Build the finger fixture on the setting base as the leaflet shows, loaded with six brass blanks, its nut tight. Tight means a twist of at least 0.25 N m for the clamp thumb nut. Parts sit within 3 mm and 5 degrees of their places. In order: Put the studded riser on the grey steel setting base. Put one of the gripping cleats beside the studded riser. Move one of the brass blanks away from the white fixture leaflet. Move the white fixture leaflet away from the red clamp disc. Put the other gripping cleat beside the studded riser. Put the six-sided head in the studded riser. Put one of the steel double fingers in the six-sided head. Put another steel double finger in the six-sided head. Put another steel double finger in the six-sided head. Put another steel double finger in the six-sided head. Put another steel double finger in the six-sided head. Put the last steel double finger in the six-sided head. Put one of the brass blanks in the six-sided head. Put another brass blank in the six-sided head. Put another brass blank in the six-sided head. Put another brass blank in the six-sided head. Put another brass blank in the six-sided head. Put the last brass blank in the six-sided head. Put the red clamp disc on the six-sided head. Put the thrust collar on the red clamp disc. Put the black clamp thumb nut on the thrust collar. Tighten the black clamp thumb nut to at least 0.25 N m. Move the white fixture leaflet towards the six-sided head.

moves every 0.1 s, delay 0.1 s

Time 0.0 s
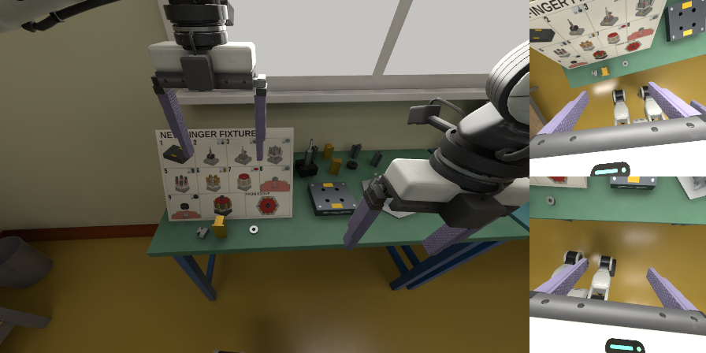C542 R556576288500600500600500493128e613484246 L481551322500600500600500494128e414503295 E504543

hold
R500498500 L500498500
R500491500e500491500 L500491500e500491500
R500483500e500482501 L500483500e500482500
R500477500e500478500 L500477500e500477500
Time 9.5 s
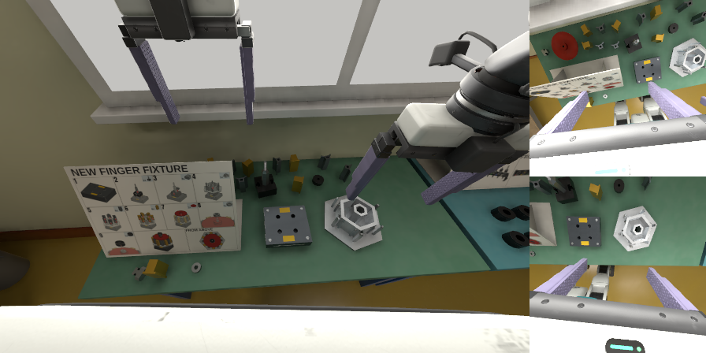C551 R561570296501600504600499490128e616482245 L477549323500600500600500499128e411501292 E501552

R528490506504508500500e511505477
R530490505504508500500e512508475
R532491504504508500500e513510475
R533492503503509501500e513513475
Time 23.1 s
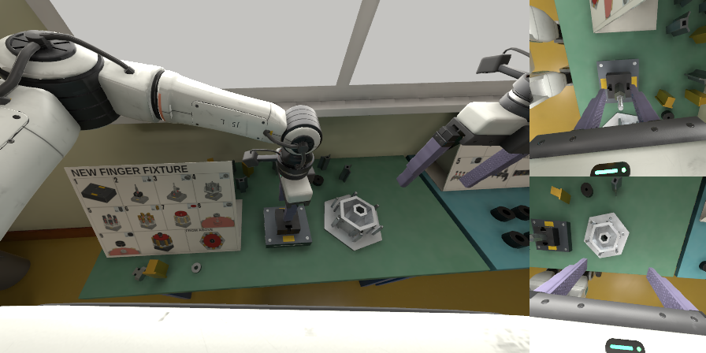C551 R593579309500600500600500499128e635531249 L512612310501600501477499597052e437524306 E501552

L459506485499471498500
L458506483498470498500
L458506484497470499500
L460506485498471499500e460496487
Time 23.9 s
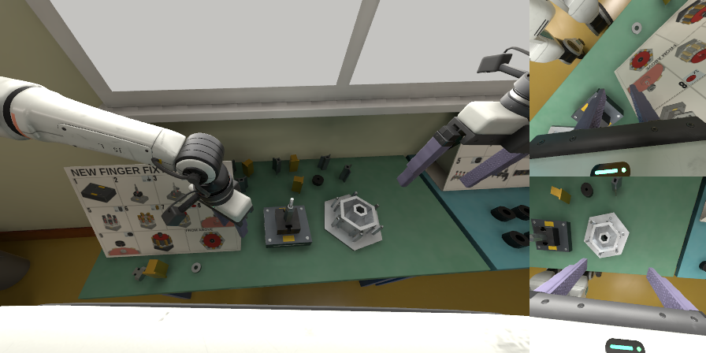C551 R593578309500600500600500499128e636531249 L476617297507600499410507543052e399524293 E501552

L457509487497470500500
L457508487496470500500e460507464
L457508487496470499500e462506458
L457509488496470499500
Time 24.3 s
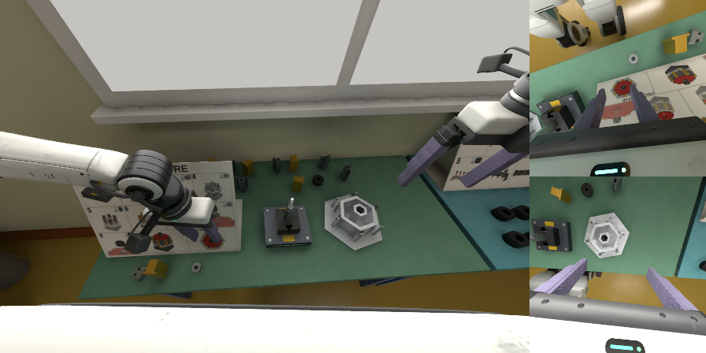C551 R593579309500600500600500499128e636531249 L457621291510600498400509498052e380527276 E501552

L458509488496470500500e466518448
L458508488496470500500
L457508487496471500500
L457509487496471500500
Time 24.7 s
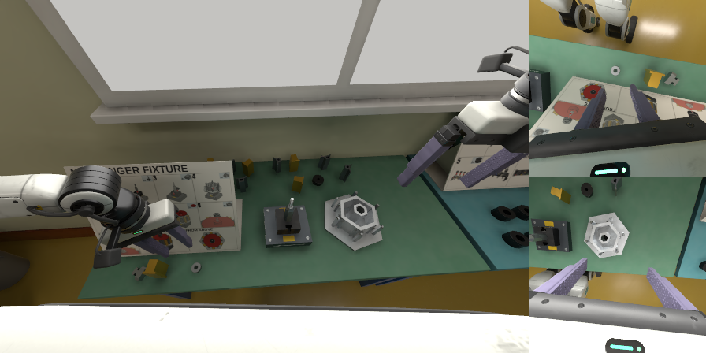C551 R593578308500600500600500499128e636531249 L438625286513599497412510453052e366534251 E501552

L457510487495471500500
L459510487495471500500
L462510488495473500500
L467512488495476500500
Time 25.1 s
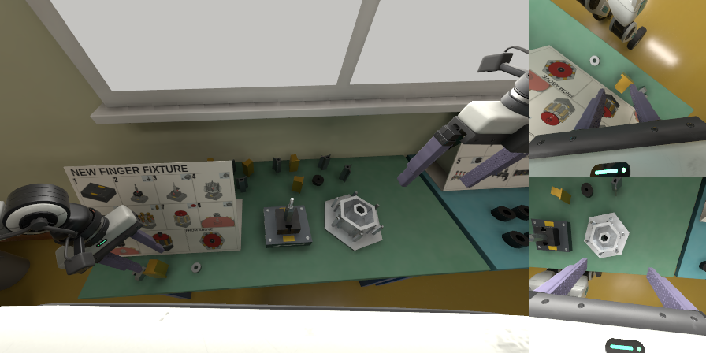C551 R593578309500600500600500499128e636531249 L420629280516599496442506419052e363537227 E501552

L474513489495481501500e500497480
L485513492497487501500
L493511495498493501500
L497506497
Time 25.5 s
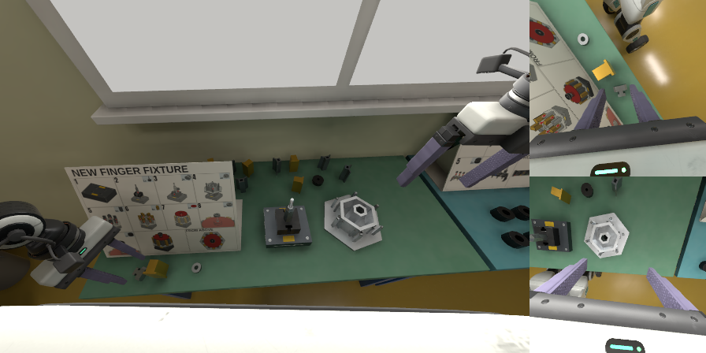C551 R593579309500600500600500499128e636531249 L410635276517598494464501407052e363537221 E501552

hold
hold
L502506500500498500500
L505513500500497500500
